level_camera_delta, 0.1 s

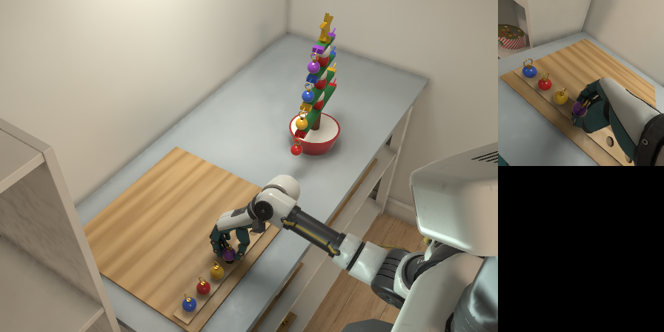R -52 1026 738, -9 97 -25, -95 0 32, 28, tips 15 26 124, 21 69 125, 3 69 125, -12 65 122, -28 67 110. Base. Camera 1074, 0 70 71, 100 0 0

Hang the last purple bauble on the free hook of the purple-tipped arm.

R497460507500499499485t500509498i500494499m500496499r500499500l500500500 B500500500
